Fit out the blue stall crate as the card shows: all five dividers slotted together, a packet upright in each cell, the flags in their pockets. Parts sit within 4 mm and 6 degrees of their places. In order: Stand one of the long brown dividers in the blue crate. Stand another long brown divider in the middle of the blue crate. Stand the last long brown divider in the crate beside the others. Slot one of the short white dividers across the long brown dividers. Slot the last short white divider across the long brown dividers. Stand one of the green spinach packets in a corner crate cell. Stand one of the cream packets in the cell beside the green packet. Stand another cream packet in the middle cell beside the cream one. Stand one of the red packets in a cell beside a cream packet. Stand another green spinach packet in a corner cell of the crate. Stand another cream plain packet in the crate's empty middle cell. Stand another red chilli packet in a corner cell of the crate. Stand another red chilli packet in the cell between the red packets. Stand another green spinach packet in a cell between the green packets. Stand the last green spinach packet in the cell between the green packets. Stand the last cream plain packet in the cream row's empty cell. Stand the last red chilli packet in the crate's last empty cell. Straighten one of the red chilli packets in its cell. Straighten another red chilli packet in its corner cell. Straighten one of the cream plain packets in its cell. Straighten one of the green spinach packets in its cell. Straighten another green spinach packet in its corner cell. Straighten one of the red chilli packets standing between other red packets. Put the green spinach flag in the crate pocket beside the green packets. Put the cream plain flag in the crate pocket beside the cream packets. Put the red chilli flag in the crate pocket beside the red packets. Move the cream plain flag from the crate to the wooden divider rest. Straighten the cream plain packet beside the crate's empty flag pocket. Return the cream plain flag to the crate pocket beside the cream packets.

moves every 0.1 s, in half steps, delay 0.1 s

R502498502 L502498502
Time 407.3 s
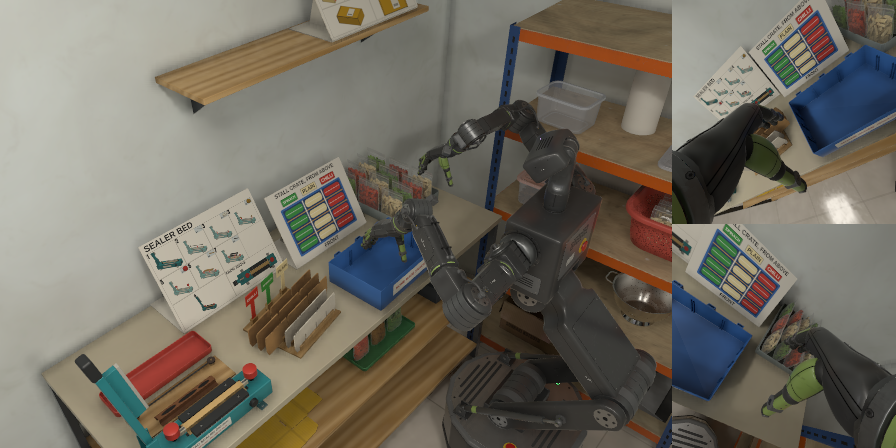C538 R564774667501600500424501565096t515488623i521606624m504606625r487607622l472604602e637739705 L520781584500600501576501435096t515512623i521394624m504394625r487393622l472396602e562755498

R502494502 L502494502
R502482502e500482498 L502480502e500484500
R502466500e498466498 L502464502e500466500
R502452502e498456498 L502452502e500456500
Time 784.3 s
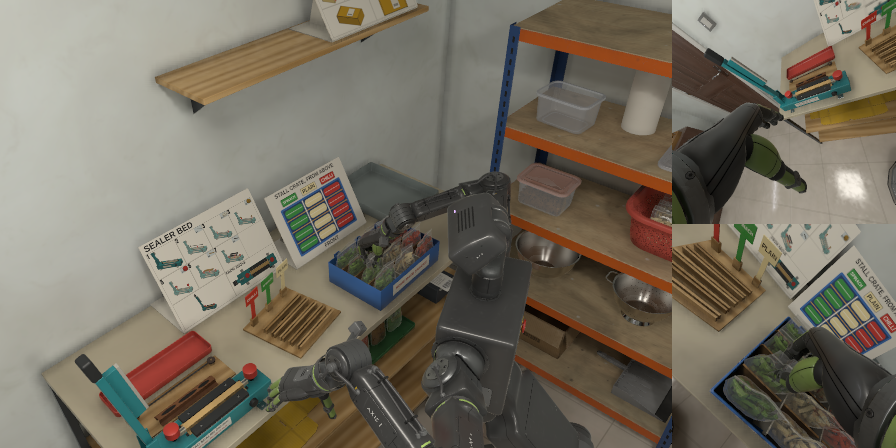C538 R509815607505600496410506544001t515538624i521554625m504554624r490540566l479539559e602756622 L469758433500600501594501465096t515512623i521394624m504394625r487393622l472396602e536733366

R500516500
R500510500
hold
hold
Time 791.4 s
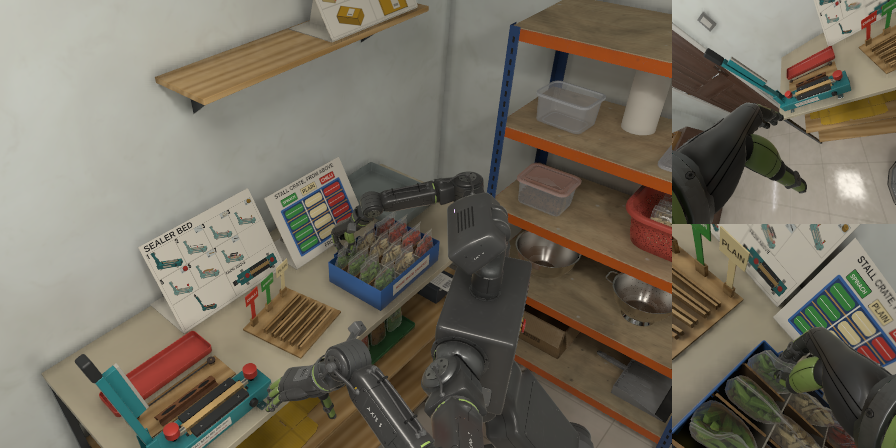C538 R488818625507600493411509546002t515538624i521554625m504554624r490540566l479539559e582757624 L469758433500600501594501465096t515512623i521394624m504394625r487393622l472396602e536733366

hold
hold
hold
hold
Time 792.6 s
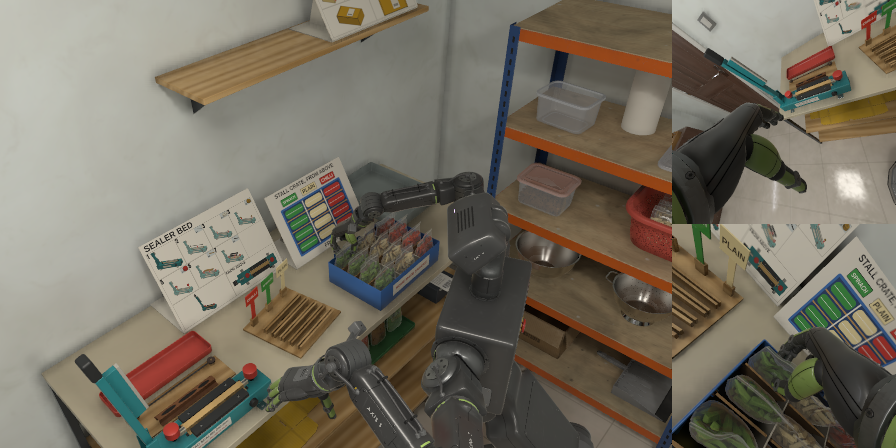C538 R489818625507600494411509546030t515525624i524569625m507570625r490540566l479539559e583757624 L469758433500600501594501465096t515512623i521394624m504394625r487393622l472396602e536733366

R500442498
R500440500
R500446500e500482498
R502458500500500498500
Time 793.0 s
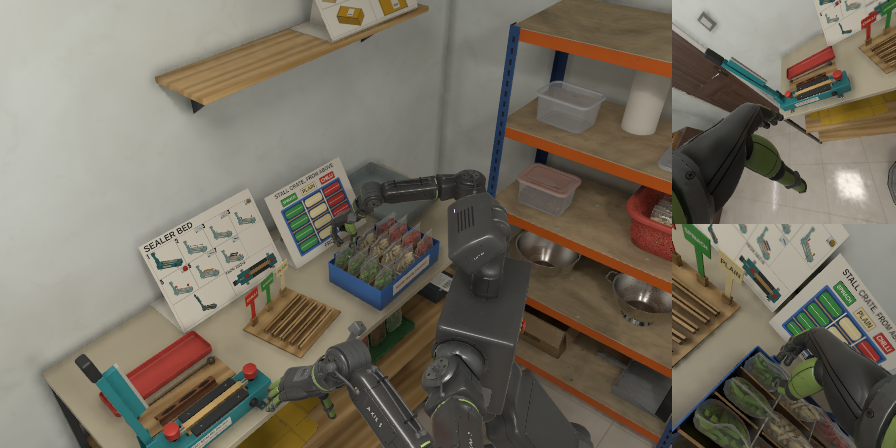C538 R488807625507600494411509546025t515527624i524567625m506567625r490540566l479539559e583755624 L469758433500600501594501465096t515512623i521394624m504394625r487393622l472396602e536733366

R502476498
hold
hold
hold
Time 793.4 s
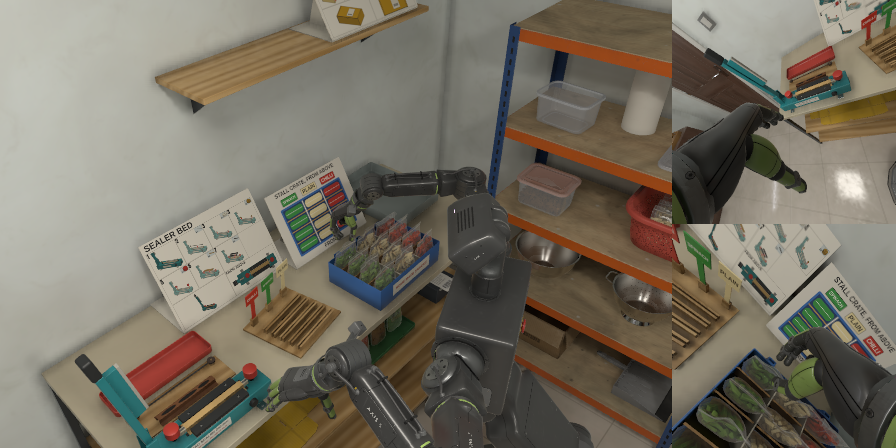C538 R489801625508599493412510546025t515527624i523567625m506567625r490540566l479539559e583753624 L469758433500600501594501465096t515512623i521394624m504394625r487393622l472396602e536733366

hold
R524500517500500502500
R551500536503498504500
R572500550505498505500
R581500557506498507500
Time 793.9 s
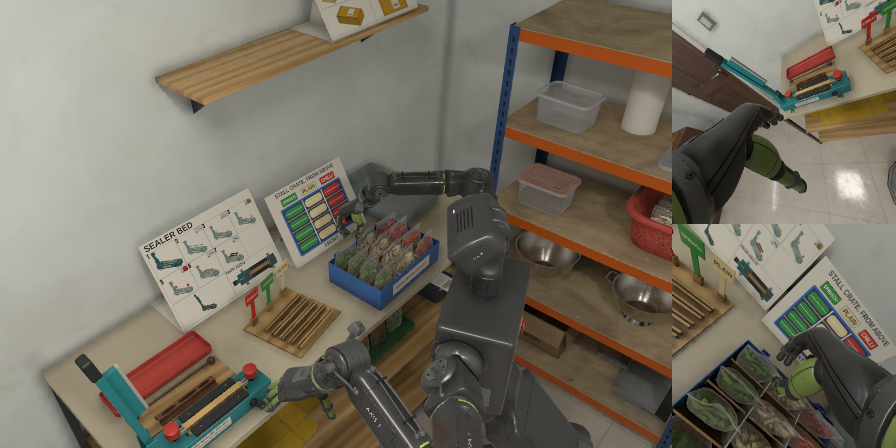C538 R495801630506600495411508545025t515527624i523567625m506567625r490540566l479539559e589754624 L469758433500600501594501465096t515512623i521394624m504394625r487393622l472396602e536733366

R586500560504498507500
R584500560505498505500
R582500558505498505500
R581500557505500505500
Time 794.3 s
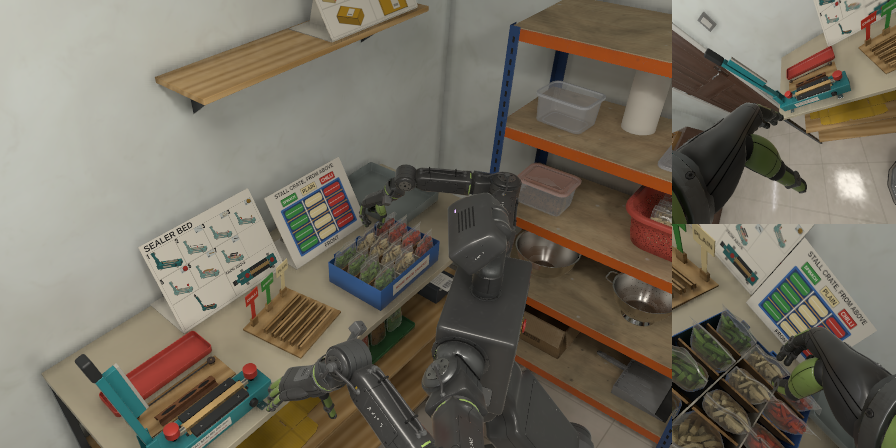C538 R514802643501600499410501544025t515527624i523567625m506567625r490540566l479539559e608756620 L469758433500600501594501465096t515512623i521394624m504394625r487393622l472396602e536733366

R577500553505500505500
R567502547503498505500e550508473
R553504538503498504500e536514478
R539506529503500504500e524508487
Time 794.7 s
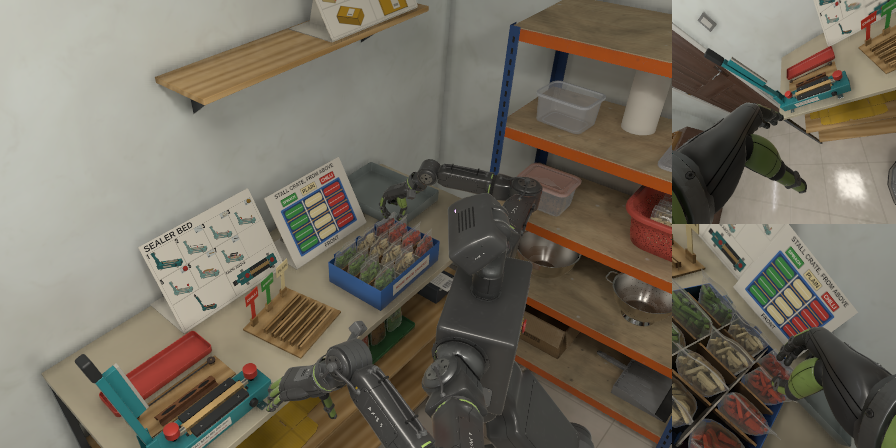C538 R530802654497600502410496543025t515527624i523567625m506567625r490540566l479539559e622757614 L469758433499600501594501465096t515512623i521394624m504394625r487393622l472396602e536733366

R519504514
R505502503
hold
hold
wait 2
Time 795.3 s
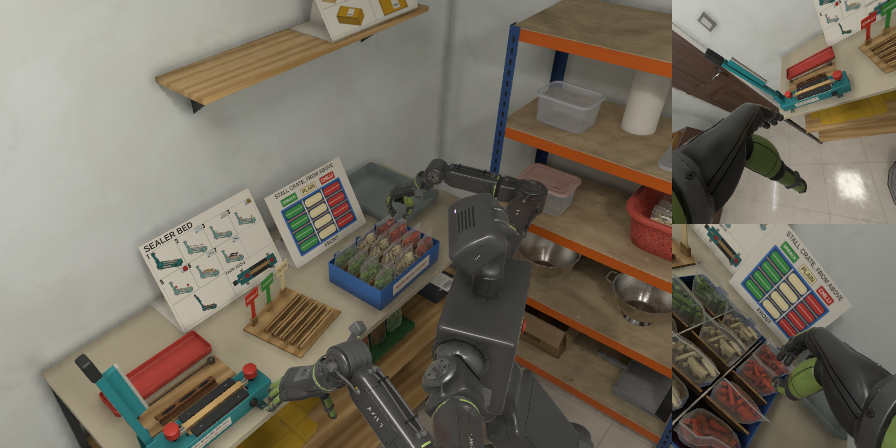C538 R534803657495600503410494543025t515527624i523567625m506567625r490540566l479539559e625758612 L469758433499600501594501465096t515512623i521394624m504394625r487393622l472396602e536733366

hold
hold
R498500498
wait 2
R498498500
R498500500
R498514500
R498534500
R498546500
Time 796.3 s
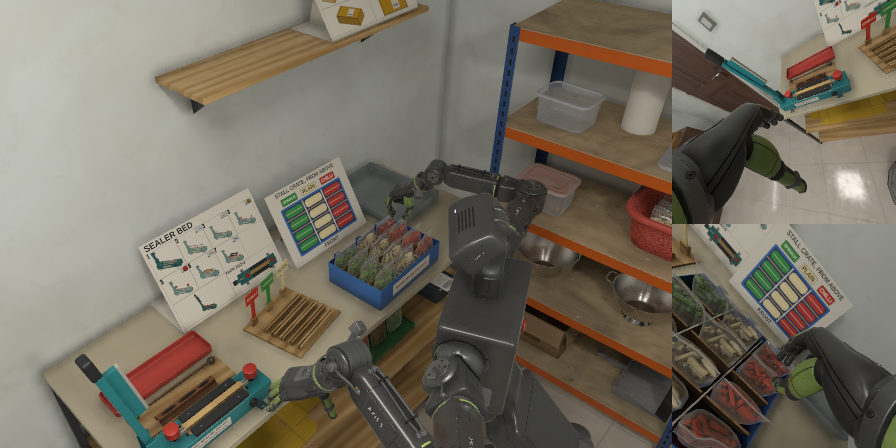C538 R534805657496600503410495543025t515527624i523567625m506567625r490540566l479539559e625758612 L469758433499600501594501465096t515512623i521394624m504394625r487393622l472396602e536733366

R498550498
R498546498500500498500
R498538500
R500524500
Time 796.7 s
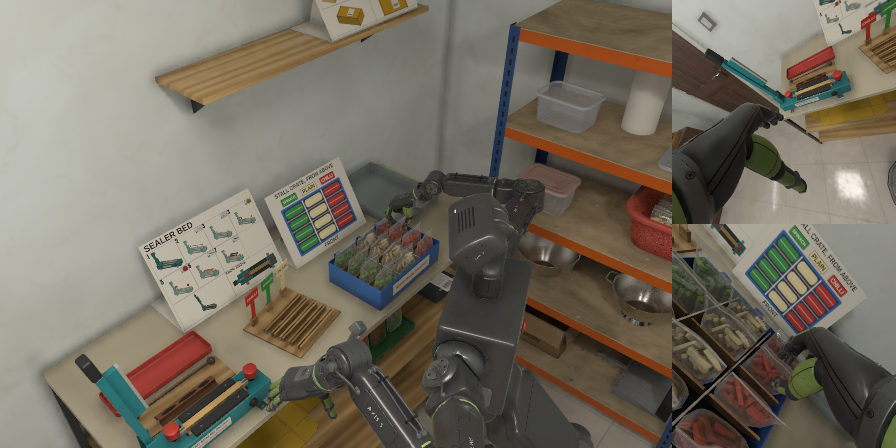C538 R534815657496600503410495543025t515527624i523567625m506567625r490540566l479539559e624757613 L469758433499600501594501465096t515512623i521394624m504394625r487393622l472396602e536733366

hold
R500500498
hold
Rt500504500i498496500m498496500
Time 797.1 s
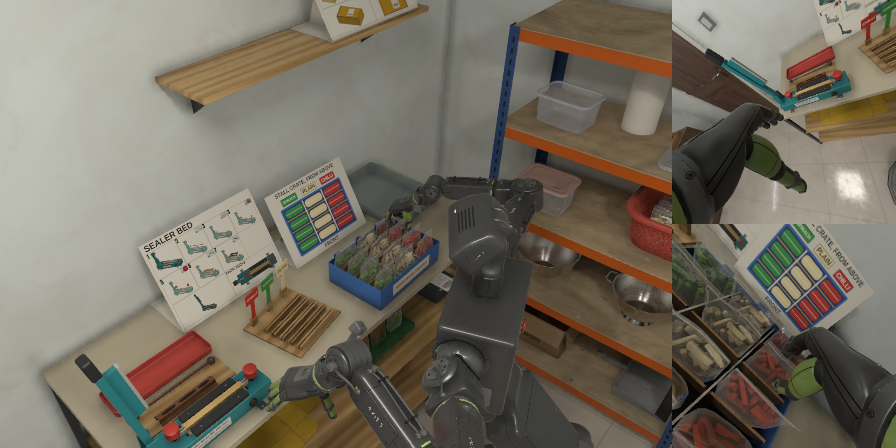C538 R534818657496600503410495543025t515527624i523567625m506567625r490540566l479539559e624757613 L469758433499600501594501465096t515512623i521394624m504394625r487393622l472396602e536733366

R498498500t500515499i498493500m498491500
Ri498493500m498490499
Ri499492500m500490498
Ri499492499m500493498
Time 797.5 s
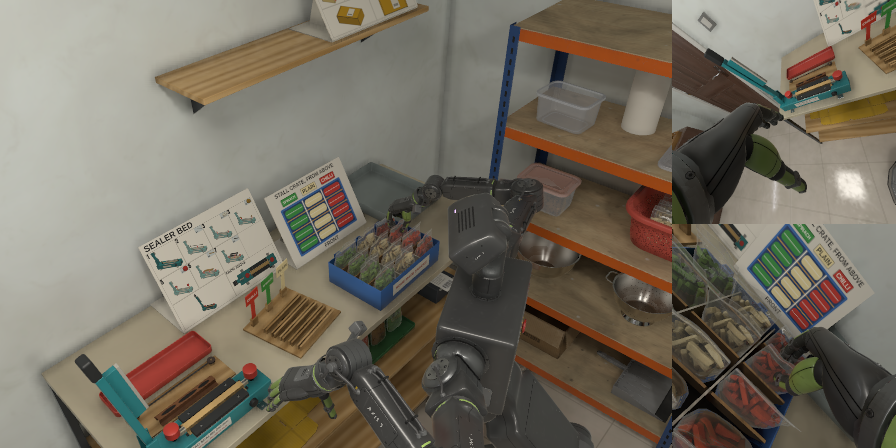C538 R534818657496600503410495543010t515536624i522562626m504559625r490540566l479539559e624757613 L469758433499600501594501465096t515512623i521394624m504394625r487393622l472396602e536733366

Ri500491499
Ri500493498
hold
hold
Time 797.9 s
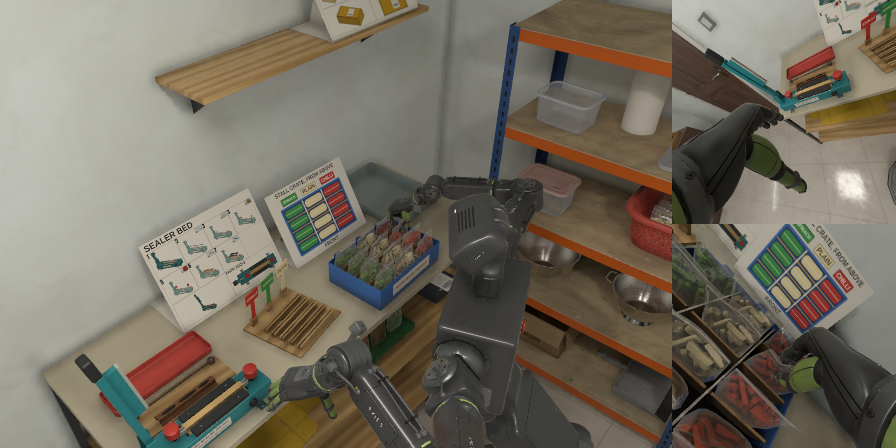C538 R534818657496600503410495543003t515537625i521556626m504555624r490540566l479539559e624757613 L469758433499600501594501465096t515512623i521394624m504394625r487393622l472396602e536733366

hold
R500488498500502498500
R499478496497502495500
R497482496497502495500
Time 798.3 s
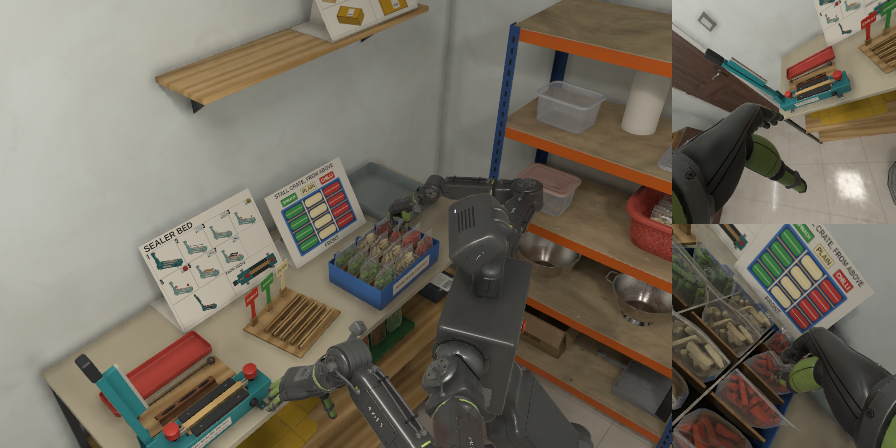C538 R534818657497600503410496544002t515538624i521555625m504554624r490540566l479539559e624757613 L469758433499600501594501465096t515512623i521394624m504394625r487393622l472396602e536733366

R495492497497502495500
R498496498497502495500
R498496498497502496500
R498496498495502497500
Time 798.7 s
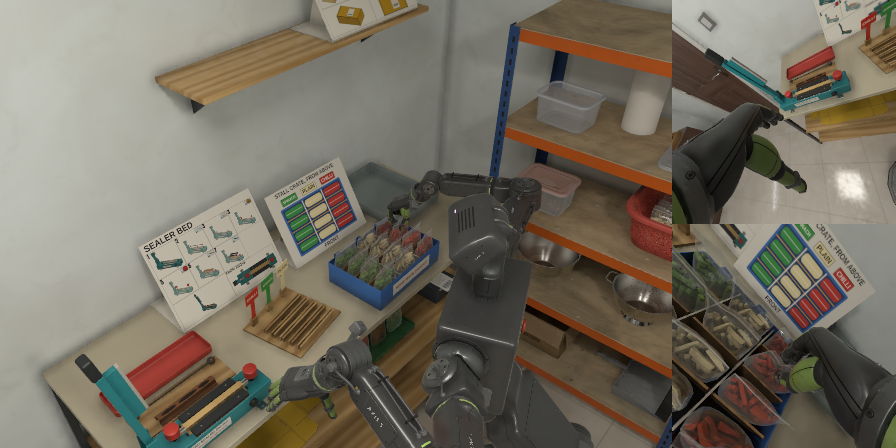C538 R534815657501600500411501545002t514538624i521555625m504554624r490540566l479539559e622757614 L469758433499600501594501465096t515512623i521394624m504394625r487393622l472396602e536733366

R498496498495502497500
R498496498497500496500
R498498498497500496500
R498500498497502496500
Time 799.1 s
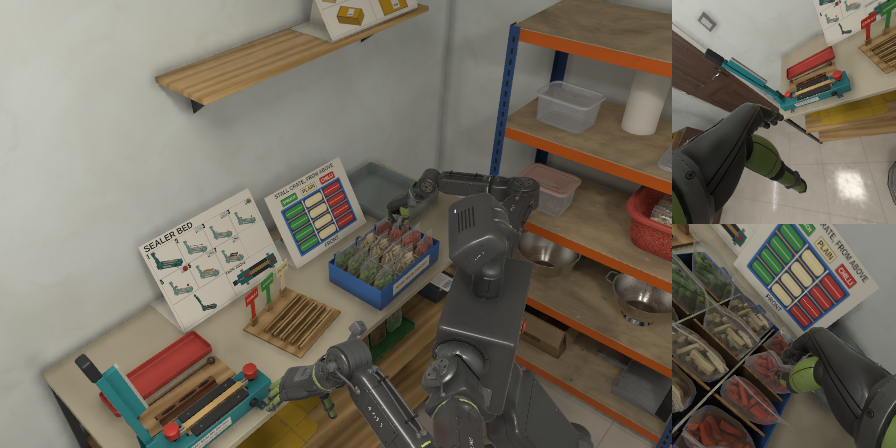C538 R533815656503600497411504546002t514538624i521555625m504554624r490540566l479539559e621757615 L469758433499600501594501465096t515512623i521394624m504394625r487393622l472396602e536733366

R498506498
R500512498
R500516498
R500510500
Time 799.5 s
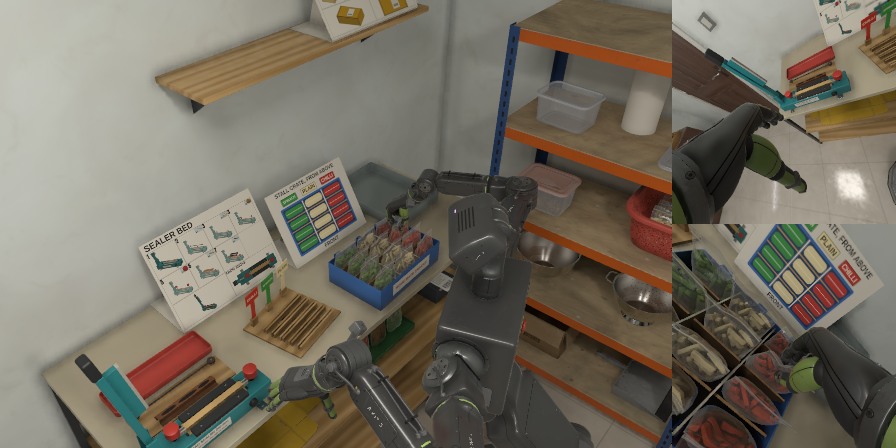C538 R533817656505600496412506547002t514538624i521555625m504554624r490540566l479539559e620757615 L469758433499600501594501465096t515512623i521394624m504394625r487393622l472396602e536733366

hold
hold
hold
Rt501489500i503512501m503513502
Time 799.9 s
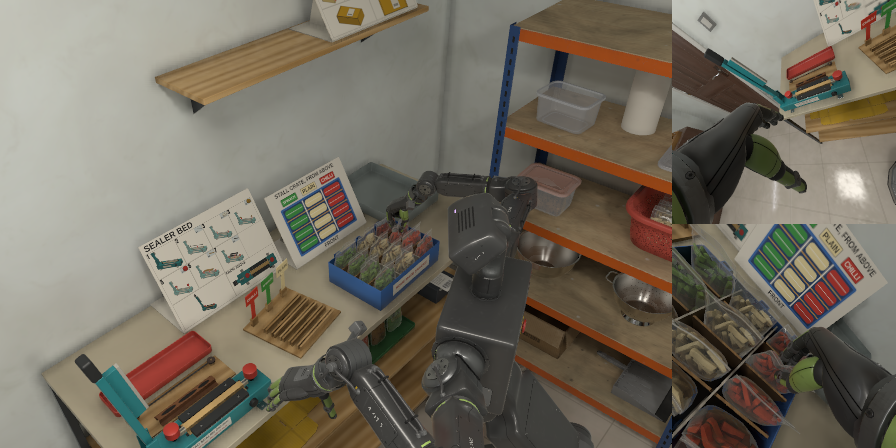C538 R533818656505600496412506547002t514538624i521555625m504554624r490540566l479539559e620757615 L469758433499600501594501465096t515512623i521394624m504394625r487393622l472396602e536733366

Rt501486499i503515500m503517501
Rt501486500i503514500m503514501
R498494498t500496500i501504500m501503500
R498476498i500499500m500498500
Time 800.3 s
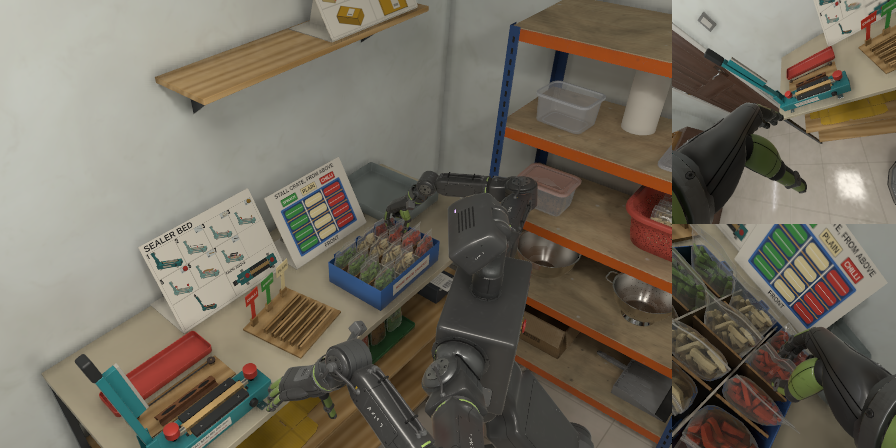C538 R533818656505600496412506547030t515524624i524569625m507570625r490540566l479539559e620757615 L469758433499600501594501465096t515512623i521394624m504394625r487393622l472396602e536733366

R500456498t500503500
R500444498
R498440498
R498446500
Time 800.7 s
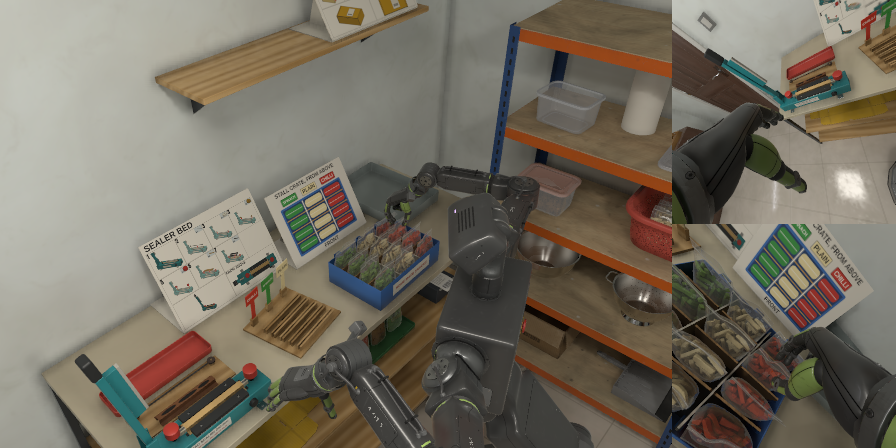C538 R533808656505600496412506547026t515527624i524567625m507567625r490540566l479539559e621756615 L469758433499600501594501465096t515512623i521394624m504394625r487393622l472396602e536733366

R498458500
R498476498
hold
hold
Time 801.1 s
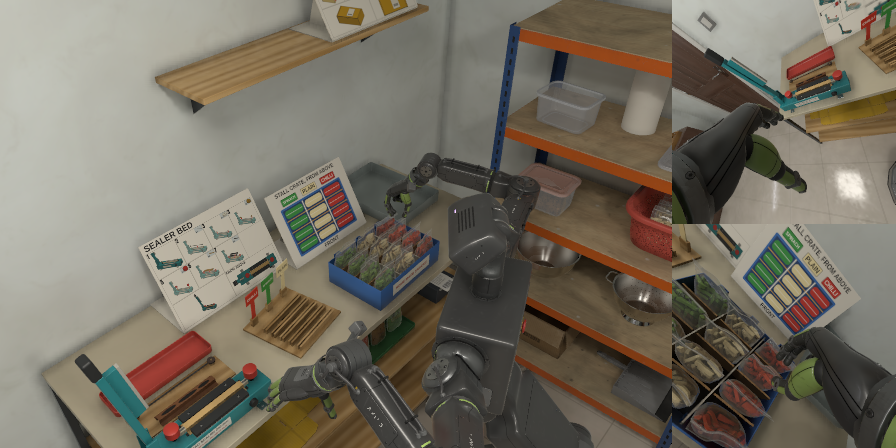C538 R533801656505600496412506547025t515527624i524567625m507567625r490540566l479539559e620756615 L469758433500600501594501465096t515512623i521394624m504394625r487393622l472396602e536733366

hold
hold
hold
hold
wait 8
